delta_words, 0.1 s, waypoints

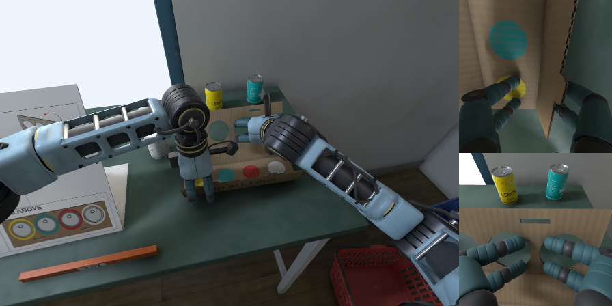R 69 400 464, -17 56 81, 98 -1 21, 20, tips 19 -19 109, 19 18 108, -19 18 109, -19 -19 110. L -69 451 299, 2 100 -4, 21 -5 -98, 44, tips 18 32 131, 19 -28 130, -19 -30 131, -19 32 131. Base. Head -12 48. Camera 472, 0 74 67, 100 0 0

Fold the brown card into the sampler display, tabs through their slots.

R left 1 up 1 tipaway 0 close 15t500513490i500484488m500484488r500519484 L left 2 down 11 away 2 tipnear 2 open 21t500500500i500479503m500483501 B500500500 E504500
